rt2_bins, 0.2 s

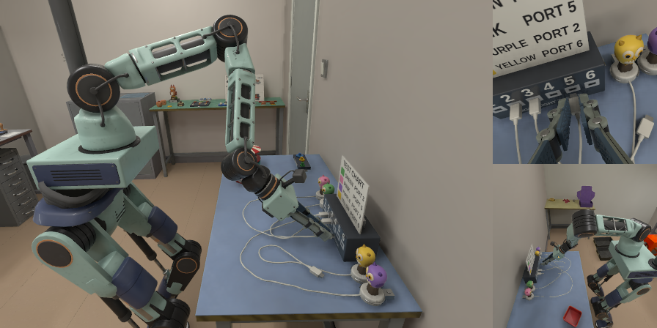R 580 -117 56, 74 -2 -68, -2 -100 0, 15. Camera 399 -657 497, -1 91 -42, 100 0 -3

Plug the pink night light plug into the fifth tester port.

0 130 127 128 128 128 128 254
